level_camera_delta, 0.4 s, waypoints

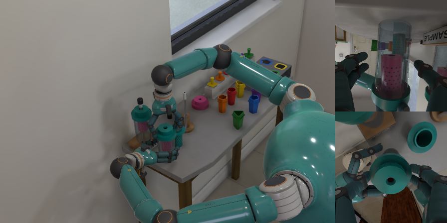R -56 1030 1301, 0 100 -1, 89 0 45, 69, tips 0 -45 145, 12 41 146, -12 41 147. L -63 1097 1289, 61 27 75, -78 0 63, 86, tips 0 52 146, 12 -51 147, -12 -51 147. Base. Camera 1972, -3 59 81, 100 5 0

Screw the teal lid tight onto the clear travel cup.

R500502499500500500485t500537491i500470494m500469493 L510504511500500500501t500501500i500500500m500500500 B500500500
